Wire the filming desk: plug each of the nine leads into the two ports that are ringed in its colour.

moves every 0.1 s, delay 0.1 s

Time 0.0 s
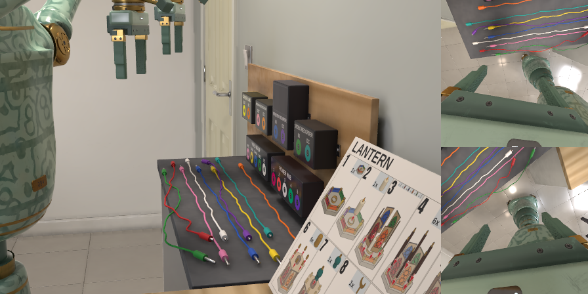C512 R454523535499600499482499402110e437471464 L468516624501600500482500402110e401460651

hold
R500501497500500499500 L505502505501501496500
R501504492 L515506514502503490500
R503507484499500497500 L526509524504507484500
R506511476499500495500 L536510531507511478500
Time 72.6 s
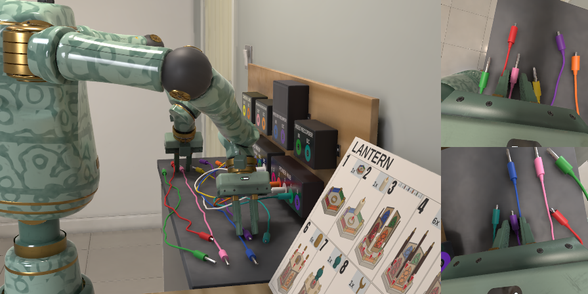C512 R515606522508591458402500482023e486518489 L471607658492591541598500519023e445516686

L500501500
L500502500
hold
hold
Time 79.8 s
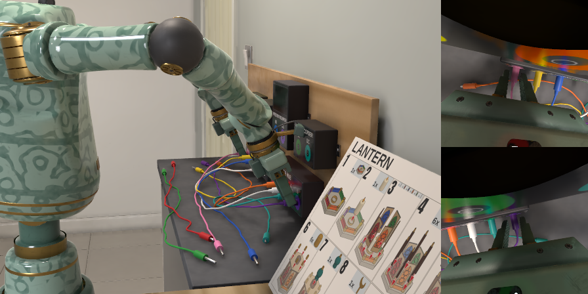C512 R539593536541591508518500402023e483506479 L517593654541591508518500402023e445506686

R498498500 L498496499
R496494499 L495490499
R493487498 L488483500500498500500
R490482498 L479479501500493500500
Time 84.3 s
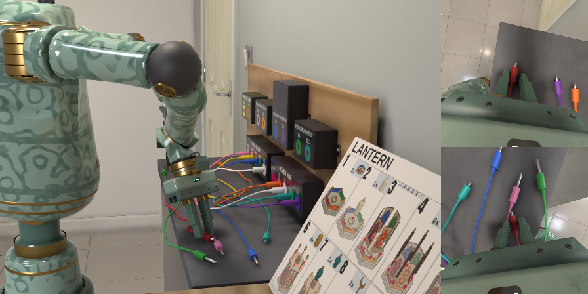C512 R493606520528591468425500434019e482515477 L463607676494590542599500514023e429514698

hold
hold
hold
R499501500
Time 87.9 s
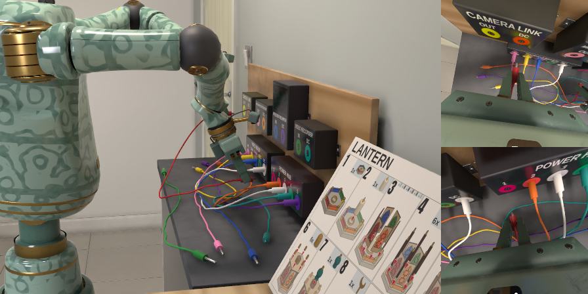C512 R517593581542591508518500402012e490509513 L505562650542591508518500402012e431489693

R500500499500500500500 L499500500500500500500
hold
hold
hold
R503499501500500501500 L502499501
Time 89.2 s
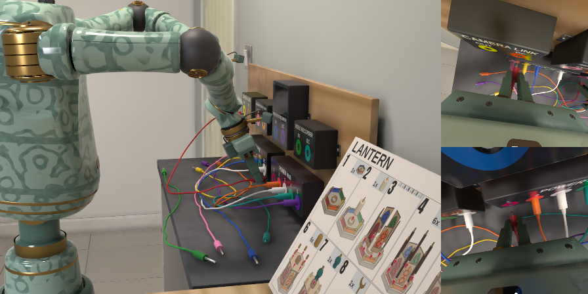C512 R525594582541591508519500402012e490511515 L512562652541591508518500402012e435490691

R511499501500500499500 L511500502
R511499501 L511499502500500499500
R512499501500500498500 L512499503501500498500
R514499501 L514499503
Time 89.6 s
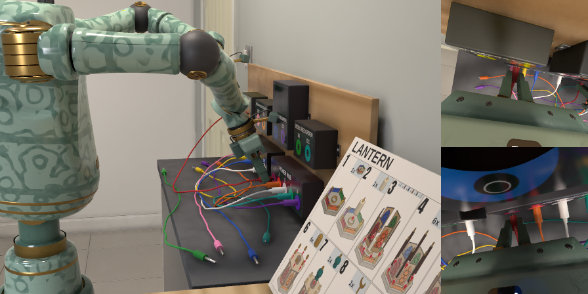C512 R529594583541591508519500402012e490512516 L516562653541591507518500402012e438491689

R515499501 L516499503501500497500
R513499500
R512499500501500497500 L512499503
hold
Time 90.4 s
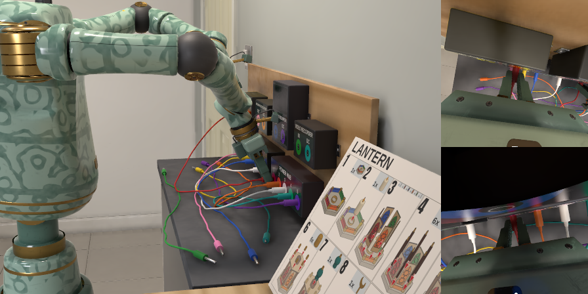C512 R530594584540591508519500402012e490512517 L517562653541591508518500402012e439491688

hold
hold
R500500500499500500511 L500500500500500500511
hold
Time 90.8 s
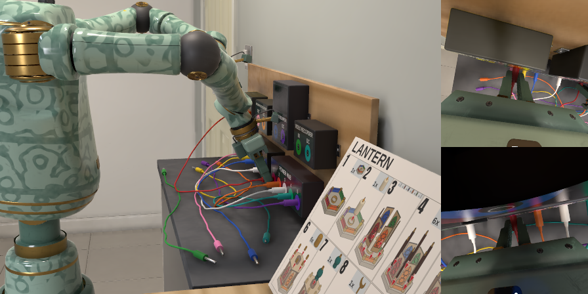C512 R531594584541591508519500402012e490512516 L517562653541591508518500402012e438491689

R499500500500500500500
R499499499
R499498499 L498498499
R497493499e500498496 L496492499
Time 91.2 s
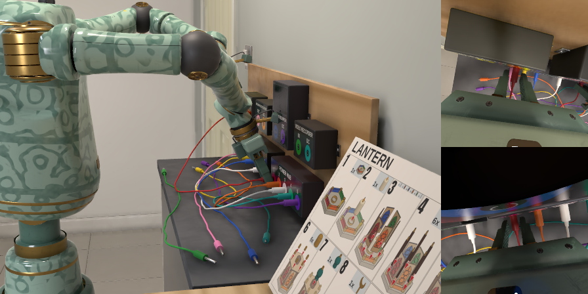C512 R530594584541591508519500402023e490512517 L517562653541591508518500402023e438491689

R493486499e500492493 L492486499
R488475497500501500500e500483491 L483478497500497500500
R485468492500504500500 L473474496500493500500
R483470478500510500500 L462474497500485500500
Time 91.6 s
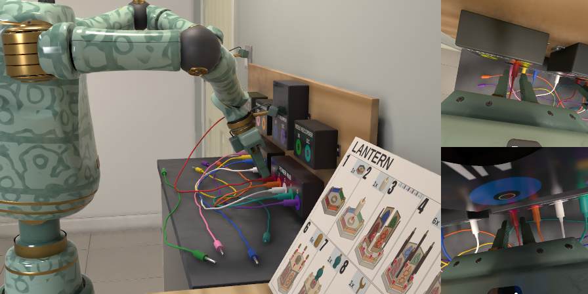C512 R528588583541591508518500402023e490508514 L514557653541591508519500402023e435488690

R481478463500516500500 L452480498500479500500
R479491451500519500500 L448486498500475500500
R478503446500519500500 L448492498500474501500
R478510444499519501500 L452501498500474501500
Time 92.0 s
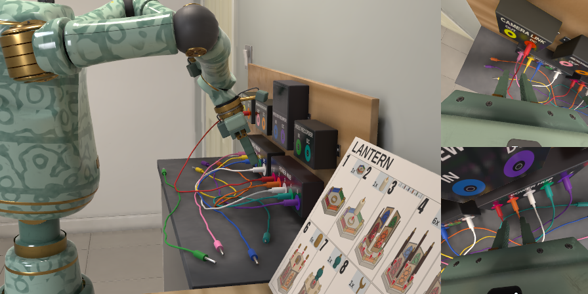C512 R520579569542591500499500400023e489499504 L496548652538591519545500411023e427482693

R478512445499519501500 L456511499501474501500
R478513445499518500500 L463523500501474501500
R478513444500518500500 L469533499500474501500
R478513444500518500500 L474540499500474500500
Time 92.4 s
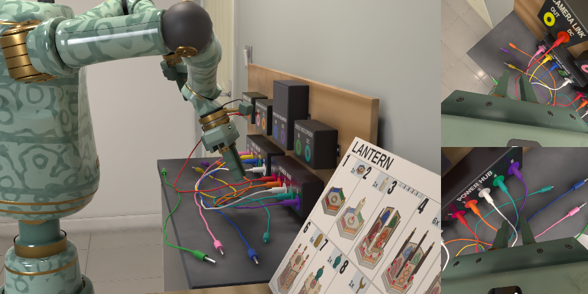C512 R511583546540591489473500404023e486499489 L477552651528591531574500433023e426481693

R478513445499518500500 L477543499501475500500
R478512446499518500500 L479546499501475500500
R478512446499518501500 L480547500500475500500
R478512445499518501500 L480547500500474500500
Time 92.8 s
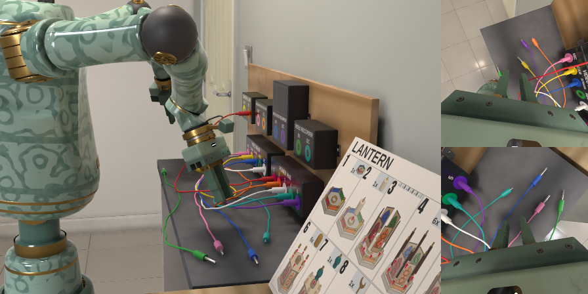C512 R502589523537591479449500414023e480502473 L468571651515590540594500465023e436490690

R478512447500518500500 L480546499500475500500
R481512454500516500500 L483541499500479500500
R485512464499513500500 L486534500500483500500
R490511477499510500500 L491525500500488499500
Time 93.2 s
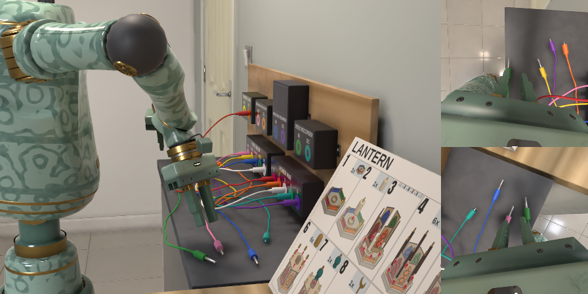C512 R494594502530591471429500429023e468505457 L460590651500590543600501500023e443505688

R495510489499507500500 L496517500500493499500
R498507496 L499509500499497500500
R500504499500501500500 L500504500499499500500
L500501500500499500500
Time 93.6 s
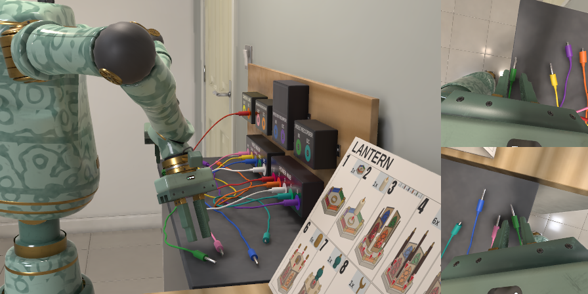C512 R491598495526591467422500437023e466508454 L458598651495591542599500512023e444511687

hold
hold
R500503501500499500500 L499503499500499500500
R499506501500497500500 L499507499500498500500
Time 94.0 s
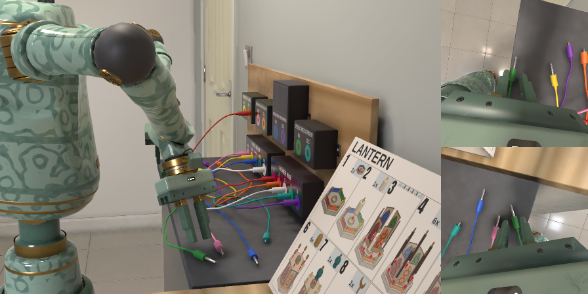C512 R491599495526591467422500438023e466508454 L458599651494590542599500513023e444512687

R499510501500497500500 L500510499500497500500
R499511501500497500500 L500511499
R499512501 L500511499
R500510500 L500510499499499499500
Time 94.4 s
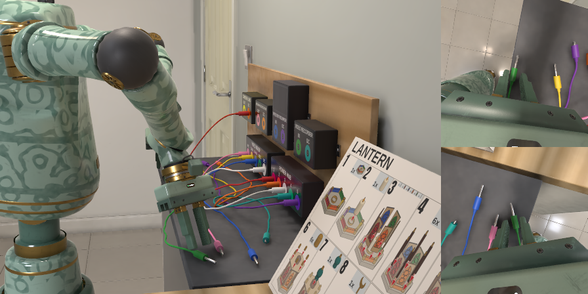C512 R491603496527591468424500435023e467510455 L458603650493590542599500517023e444515686

R500508500 L500509500
R500507500 L499507500500500500500
R500505500 L500505500
R500503500 L500503500
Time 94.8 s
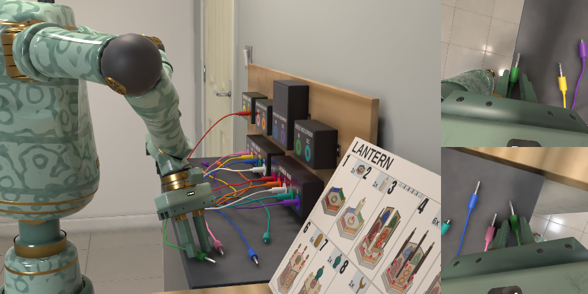C512 R491607496528591468425500434023e468512456 L458607650493591541598500517023e445517686

R499501500
hold
hold
R499501500500500500477 L499501500500500500477
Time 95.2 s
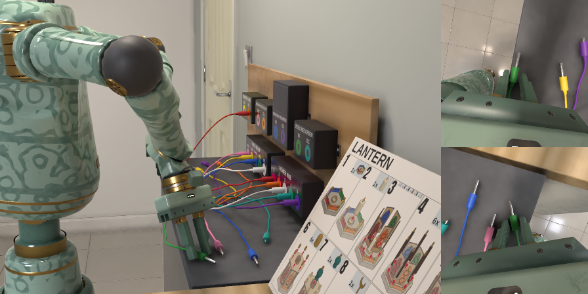C512 R491607496528591468425500434023e468513457 L458607650493591542599500517023e445518686

hold
hold
hold
R500498500 L499496500
R500494500e495502495 L499489500
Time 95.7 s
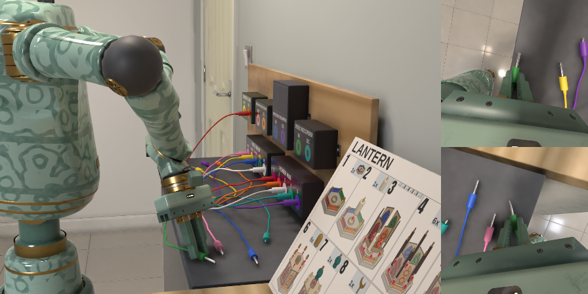C512 R491607496528590468425500434013e468513457 L458607650493591542599500517012e445518686

R501487501500499500500e492501492 L502477499500503500500
R502480503500496500500 L504464497500508500500
R505474507500492500500 L507452495500513500500
R508470510500488500500 L509443493500516500500
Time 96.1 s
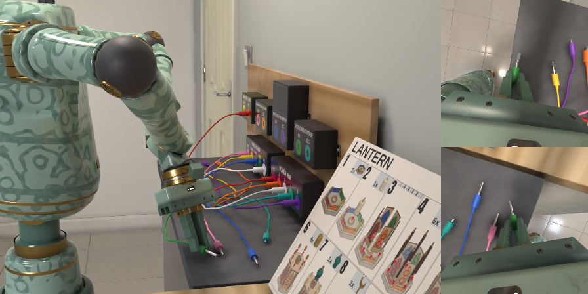C512 R492602496529591469426500432013e466512454 L459598650495591542599500512012e444512687

R510469513500486500500 L510438492500518501500
R512470515500485500500 L511437492500520501500
R514473516500485500500 L515439489500521500500
R515475518500485500500 L522442485501523500500
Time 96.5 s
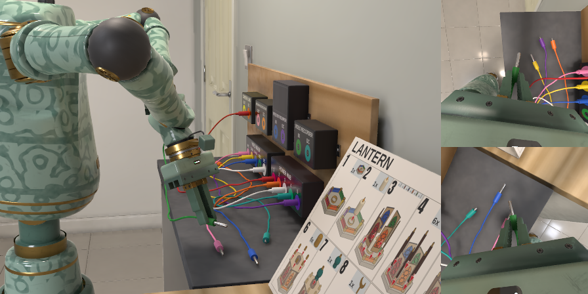C512 R496590501534591475441500419013e464505453 L463573647506591541599500485012e441493687

R516477520500485500500 L532450478501524500500
R518479521500485500500 L542461471500525500500
R518480521500485500500 L549476465500524500500
R519480522500484500500 L553489462500523500500
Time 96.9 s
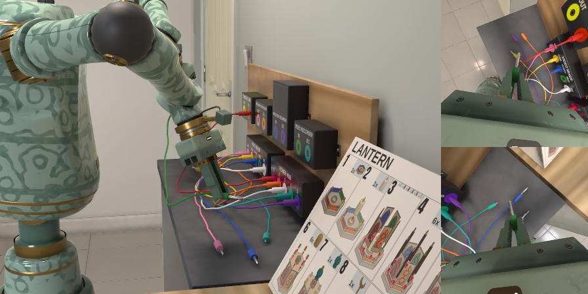C512 R503580509538591483460499408013e466500455 L475552638520591537588500453012e440479681

R519480523500485500500 L553503462500523499500
R519480523501485499500 L551517464499525499500
R518480523501485499500 L543532470499526499500
R519480523500485500500 L532547478499526499500
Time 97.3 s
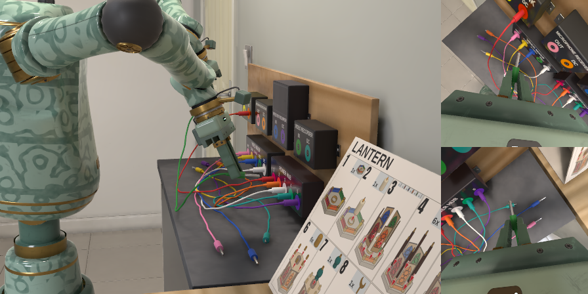C512 R511572519541591492481500402013e468495459 L497552622531591529567501426012e451479669

R519480523500485500500 L520558486499525499500
R519481523500484500500 L510564493499522500500
R518484520500486500500 L504561497499519500500
R517490516500488500500 L503552499499516499500
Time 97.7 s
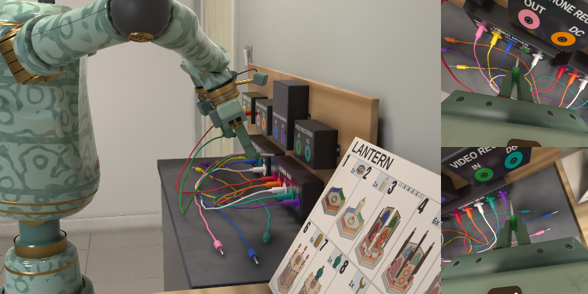C512 R519564529542591501504500400013e471491463 L507574615539591516538501407012e458494666

R514496511501491499500 L504539500499512499500
R510501505501495499500 L506525501500508500500
R505503501500498500500 L505514502500505500500
R502503500 L503506501
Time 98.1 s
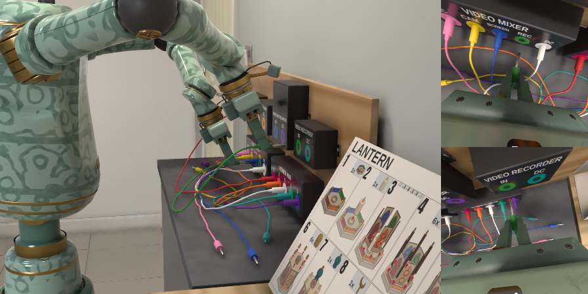C512 R525562534542591507517500402013e473491466 L510591615541591508520500402012e460505666

L501502501
hold
hold
hold
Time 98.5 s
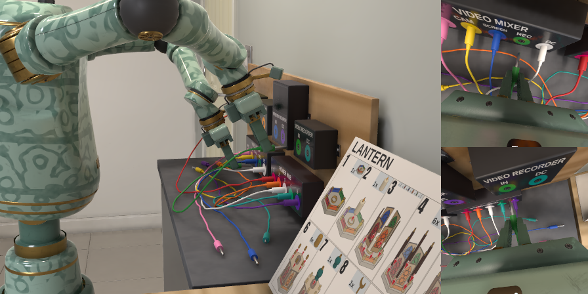C512 R526562534541591507518500402013e474491467 L511593615542591507518500402012e460506667

R504499501 L503500501
R508499502500499500500 L507500502500500501500
R511500503 L511500502
R513500503 L513500502
R513499502 L512500502
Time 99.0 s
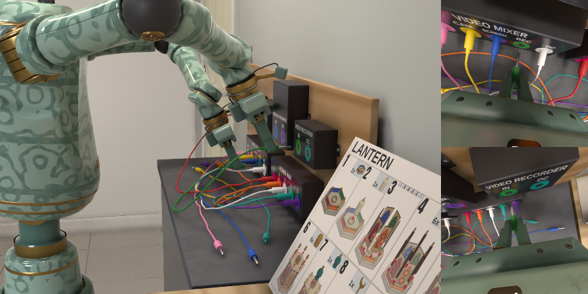C512 R529562535541591508519500402013e475492468 L514593616541591507518500402012e460506666

R511499502 L511499502
R511499502 L511499502
R511500503 L512499502
R512500503 L512500502500501499500
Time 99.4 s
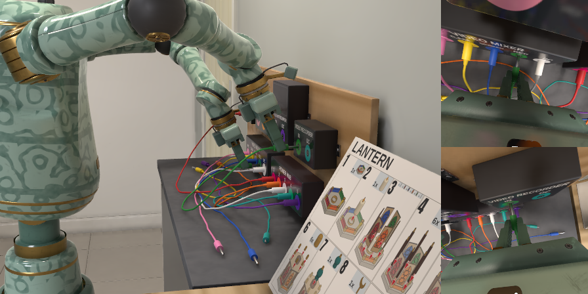C512 R534562535541591508518500402013e477492471 L519593617541591508518500402012e461507665

R513499503500499499500 L513499503500501498500
R513499503500499498500 L514499503
R514500503 L516499503500500497500
R516499503501500497500 L518499504
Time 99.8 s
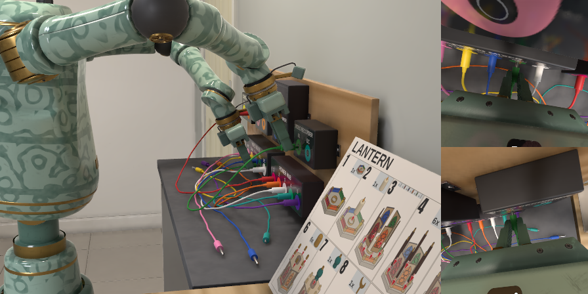C512 R537562536541591507519500402013e478493473 L521593617540591507518500402012e461508664

R515499503 L517499504
R512499502 L513499503501500497500
hold
hold
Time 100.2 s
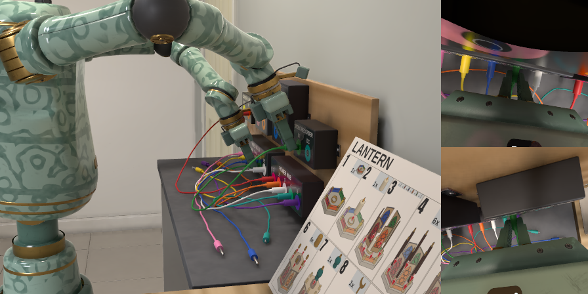C512 R539562536541591508518500402013e479493475 L524593618541591507518500402012e462509663

R505499501500500498500 L505499501500500498500
R500499500500500499500 L500499500500500500500
R499499500 L499499499
R499499500
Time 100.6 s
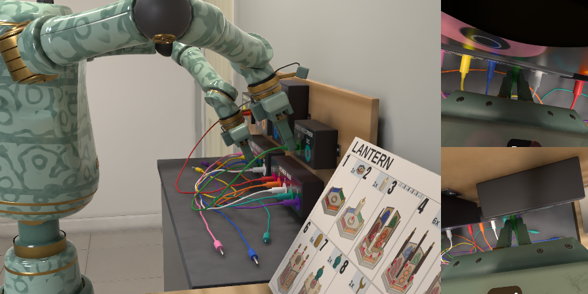C512 R539562536541591507518500402013e479493474 L524593618541591508518500402012e462508663

hold
hold
R499499501500500500510 L499500500500500500511
hold
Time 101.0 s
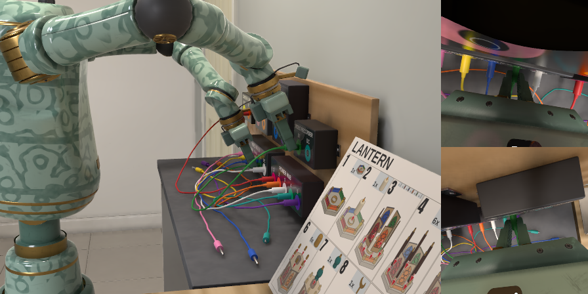C512 R539562536541591507518500402013e478493474 L524593618541591508518500402017e462508663

hold
hold
R498497499 L498496500
R495491498 L495489499
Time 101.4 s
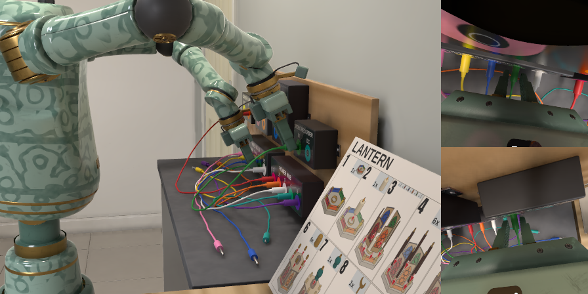C512 R539562537541591507518500402023e478493474 L524593618541591508518500402023e462508663

R490484495500502500500 L488478498500499499500
R484478490500505500500 L481468497500497499500
R481480482500511500500 L474459497499494500500
R482490473500518500500 L468451497500490501500
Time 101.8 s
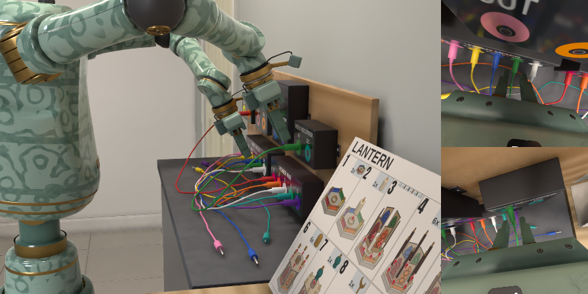C512 R534555534541591505513500401023e476489471 L518583617542591509521500402023e460502665

R483499468500522500500 L464449502500486501500
R484502466500524500500 L461449509500484500500
R485504468500524500500 L461456522500482500500
R486505470500524500500 L463467538500481501500
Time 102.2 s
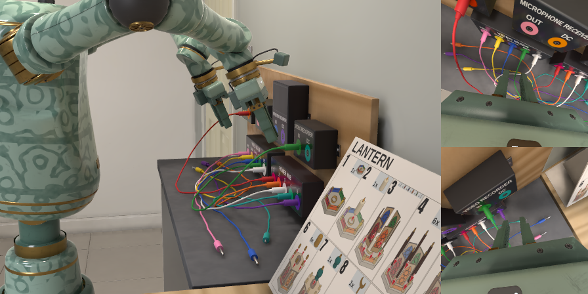C512 R527555520541591492481500402023e470488464 L503562619540590516539499408023e454487670

R488511473500524500500 L468480552500481501500
R490519479500524500500 L473491560501483501500
R492525483499524500500 L477498563501483501500
R493529484499523501500 L479502564500483501500
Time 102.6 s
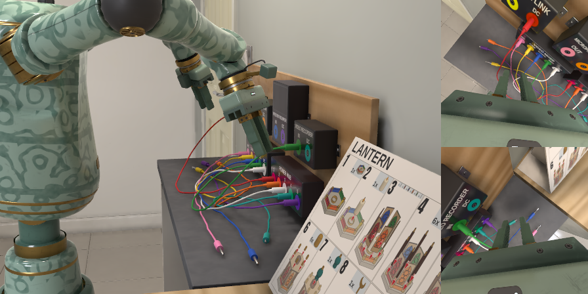C512 R523561510536591479448501414023e468490460 L490555641534591525561499421023e439480683

R493530486500523500500 L483510563500482501500
R493532487500524500500e510512508 L491522560501481500500e474523524
R494533487500524500500 L501536550501480500500e492532515
R495535488500523500500 L512549536501481501500e511532504
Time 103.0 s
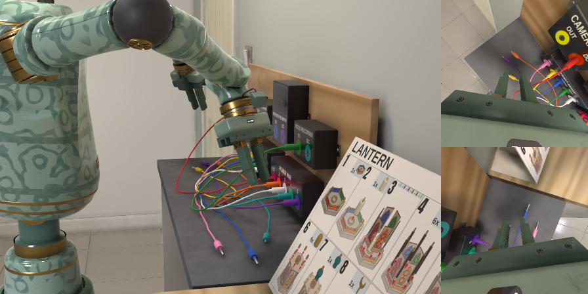C512 R520574504527591467422500437023e472495463 L485561666526591533579499439023e424486696

R495535488500523500500 L520556524501482501500e527531494
R495535488500524500500 L525558515501484500500
R495532489500522500500 L524553510501486499500
R494529491500518500500 L519547507501488499500
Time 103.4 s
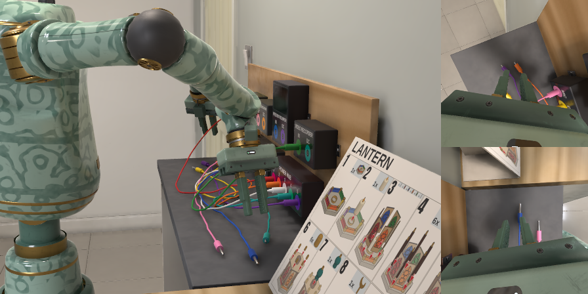C512 R518589499514591460405500467023e476503466 L494584675516591538592500461023e433499695

R496522494500513500500 L514536504500491499500
R498516496500509500500 L507526502500494500500
R499510498500505499500 L503515501500496500500
R500505500500502499500 L501507501
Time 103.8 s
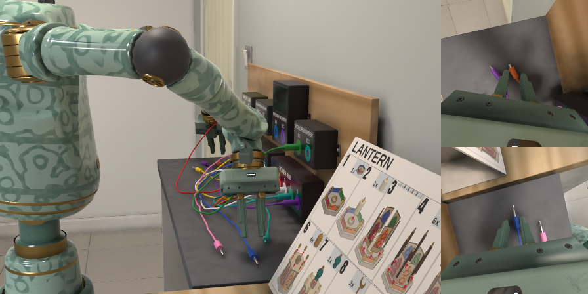C512 R517598496506591458401500485023e478510469 L499598676511591540596501472023e441509689

R500502500 L500503500
hold
hold
hold
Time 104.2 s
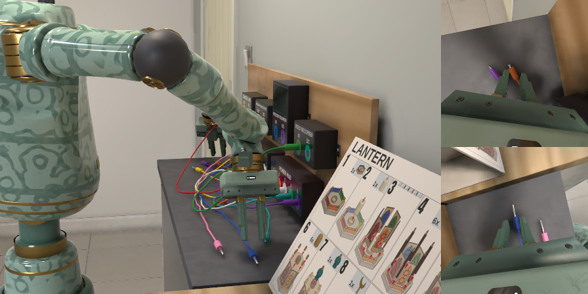C512 R517599496506591458401500486023e478511469 L499599676511591541596500473023e442511689

hold
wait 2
R499503501 L500503501500500499518
R499507501500499500500 L500506503
R499510501500498500500 L501509503
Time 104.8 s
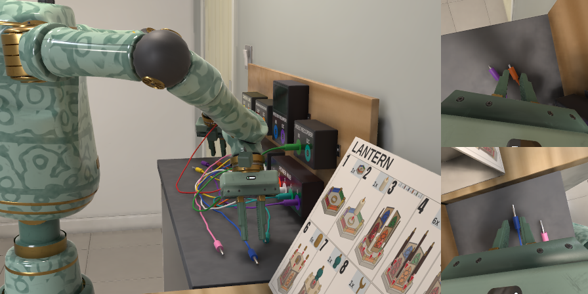C512 R517599496506591458401500486023e478511469 L499599677512591541596500473031e442511689

R499511501 L501511503500501500500
R498511501 L500512501
R499510500 L500510500
R500509500 L499508500
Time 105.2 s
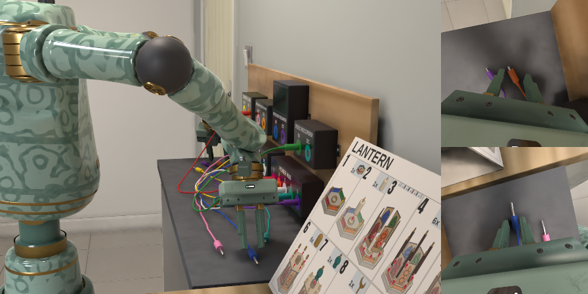C512 R517604497507591458401500484023e479514470 L500604678512591540596500472041e443514688

R500507500 L499507500
R499505500500499500500 L500505500
R499503500 L500503500
hold
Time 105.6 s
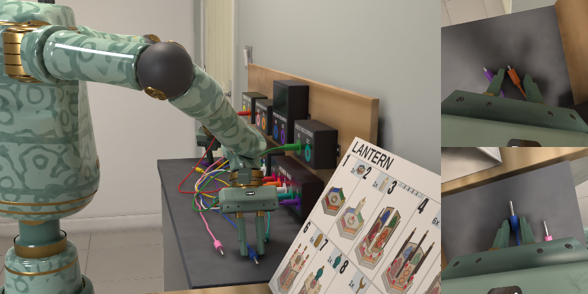C512 R517607497507591458401500484023e479516471 L500607678512591540596499472041e443516688

hold
L499501500500500500460
hold
hold
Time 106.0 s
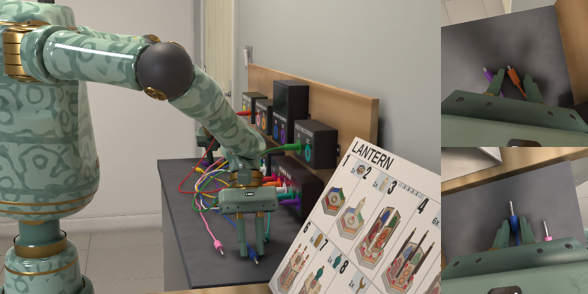C512 R517607497507590458401500483023e479516471 L500607678512591541596499472030e443516688

hold
hold
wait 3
R500501500500500500477
hold
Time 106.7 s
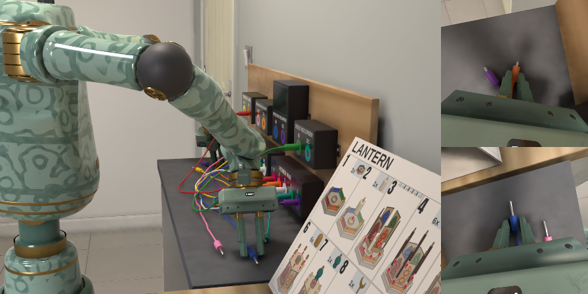C512 R517607497507590458401500483023e479516471 L499607678512591540596499472013e443516688

hold
hold
R500497500 L500497500
R500490500 L500491500
R500478501501497499500 L497480499500502500500
